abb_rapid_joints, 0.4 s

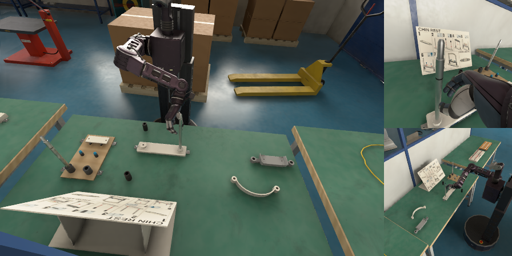R joints 104 -7 -111 93 -126 80 -21, 522 166 151, 35 42 -83, 78 -63 1, 20, tips 13 25 103, 19 58 105, 5 56 104, -8 33 55, -18 33 49. Torso joints 555. Base. Camera 1042 284 741, -68 -7 -73, -16 98 6
MoveAbsJ [103.6,-6.5,-111.2,93.1,-125.8,80.5,-20.7], vmax, fine, tool0;
g_MoveTo 19.9;
Set_thumb [13.0,24.6,103.4];
Set_index [19.5,57.7,104.8];
Set_middle [5.3,56.5,104.5];
Set_ring [-8.3,33.5,54.7];
Set_little [-17.8,33.1,49.4];
Set_torso [555.5];
Set_base [0.0,0.0,0.0];

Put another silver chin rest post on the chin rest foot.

MoveAbsJ [106.6,11.5,-114.3,107.7,-133.3,71.0,-17.7], vmax, fine, tool0;
g_MoveTo 25.6;
Set_thumb [12.1,20.4,104.2];
Set_index [19.4,58.3,104.8];
Set_middle [5.3,59.0,105.2];
Set_ring [-8.3,33.5,55.4];
Set_little [-17.7,33.1,50.3];
Set_base [-0.2,0.2,0.0];
